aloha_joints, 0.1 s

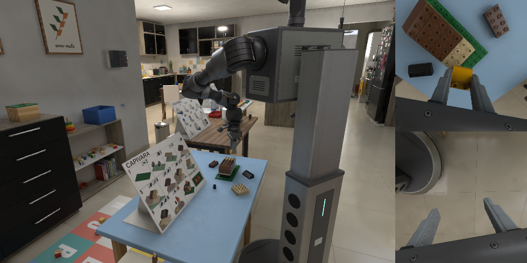R joints 65 66 -121 130 -50 -39 -89, 241 -380 141, 0 0 -100, 78 -63 0, 74. L joints 69 10 -115 109 -69 -30 79, 336 90 121, 1 0 -100, 94 -33 1, 30. Torso joints 889. Base. Camera -670 797 619, 86 -41 -30, -44 -90 -3
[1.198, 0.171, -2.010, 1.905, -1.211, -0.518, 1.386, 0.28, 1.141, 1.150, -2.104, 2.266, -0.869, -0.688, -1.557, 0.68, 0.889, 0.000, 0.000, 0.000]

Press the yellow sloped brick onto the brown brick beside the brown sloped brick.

[1.175, 0.225, -1.993, 1.967, -1.248, -0.548, 1.694, 0.00, 1.142, 1.149, -2.104, 2.268, -0.871, -0.690, -1.554, 0.68, 0.888, 0.000, 0.000, 0.000]
